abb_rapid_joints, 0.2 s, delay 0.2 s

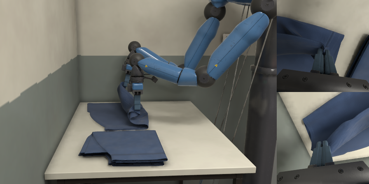R joints 23 18 103 3 -109 -14, 535 -390 139, 22 -3 -97, 13 99 0, 4. L joints -30 30 76 0 -107 23, 536 -51 94, -1 0 -100, 13 99 0, 6. Torso joints 692. Base. Camera 795 1225 466, -20 -95 -22, -98 20 1
T_ROB_R: MoveAbsJ [22.5,18.2,103.3,3.5,-109.0,-13.6], vmax, fine, tool0;
T_ROB_R: g_MoveTo 3.9;
T_ROB_L: MoveAbsJ [-30.3,30.3,76.5,0.3,-107.2,23.0], vmax, fine, tool0;
T_ROB_L: g_MoveTo 6.4;
Set_torso [691.8];
Set_base [0.0,0.0,0.0];

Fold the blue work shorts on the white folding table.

T_ROB_R: MoveAbsJ [21.1,23.3,90.3,2.3,-103.7,-13.0], vmax, fine, tool0;
T_ROB_R: g_MoveTo 1.5;
T_ROB_L: MoveAbsJ [-29.3,34.3,67.1,0.8,-103.2,22.1], vmax, fine, tool0;
T_ROB_L: g_MoveTo 5.1;
Set_base [-0.1,0.0,0.0];
